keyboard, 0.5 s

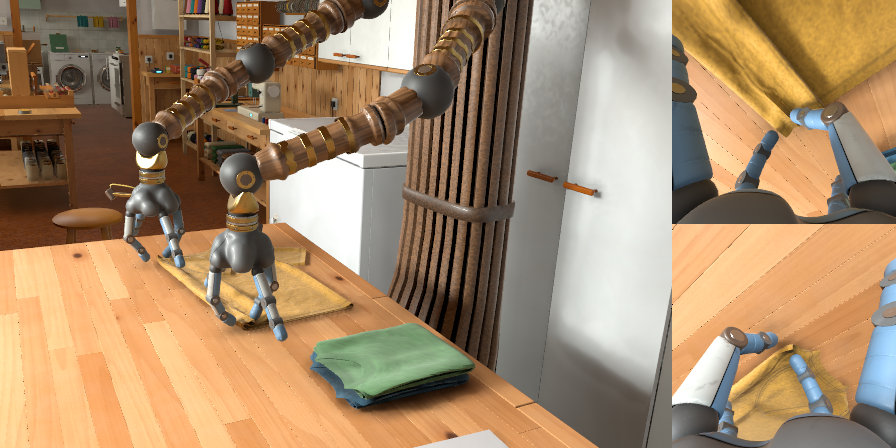R -427 556 1580, 1 100 0, 80 0 60, 32, tips 0 -26 179, 146 0 158, 0 26 179, -146 0 158. L -166 556 1231, 0 100 1, 80 0 60, 32, tips 0 26 179, 146 0 158, 0 -26 179, -143 0 160. Base. Camera 1440, 1 28 96, 100 -3 0

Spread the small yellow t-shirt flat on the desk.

R> d2 r1 w1 L> r1 x1 ring -1 0 -1
